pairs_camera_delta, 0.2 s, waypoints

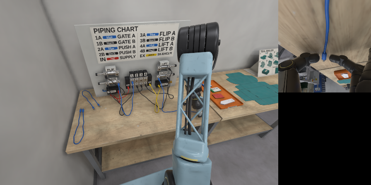R 485 157 958, 44 68 59, 15 -70 70, 26, tips 0 -26 158, 30 125 157, 0 23 160, -30 125 157. Base. Head -16 40. Camera 751, 0 -77 -64

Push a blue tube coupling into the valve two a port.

position x=+0 y=+4 z=+3 rotation rx=+0.0 ry=+0.1 rz=-0.1 grip=+1 thumb thumb_x=+0 thumb_y=+0 thumb_z=+1 index index_x=+0 index_y=+0 index_z=+0 middle middle_x=+0 middle_y=+0 middle_z=+0 ring ring_x=+0 ring_y=+0 ring_z=+1 | base forward=+0 left=+0 turn_left=+0.0
